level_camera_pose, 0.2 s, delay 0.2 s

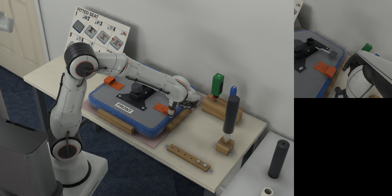R 142 1164 1322, -15 98 13, 56 -2 83, 42, tips 22 24 172, 22 112 177, 9 62 106, -14 57 94, -30 55 85. Base. Camera 1298, 0 64 77, 100 0 0
R535791581485598513556498583042t500500500i500500500m500500500r500500500l500500500 B500500500

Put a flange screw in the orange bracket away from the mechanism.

R540796570488599510552498585022t502513482i502481480
